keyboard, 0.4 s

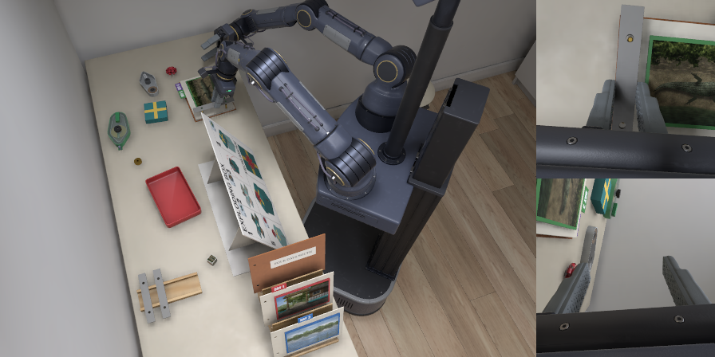R -228 1293 1346, -76 9 -65, 12 -96 -27, 74. L -179 1333 1141, -31 94 -13, -38 1 93, 21. Base. Camera 1394, 0 85 52, 100 0 0

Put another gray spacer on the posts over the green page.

L> f11 w1 x21
